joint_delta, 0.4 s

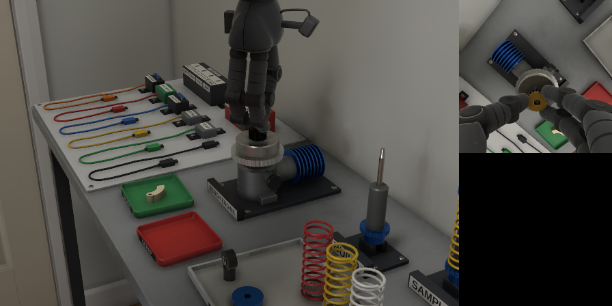R joints 150 -12 -125 102 -26 47 -26, 572 283 141, 1 0 -100, -50 -87 -1, 14, tips 0 -20 176, 15 17 178, -15 17 177. Torso joints 454. Camera 421 -615 529, 11 89 -45, 99 -12 -1

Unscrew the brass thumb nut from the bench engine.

R514492483503536503118486t500512495i500492497m500493497
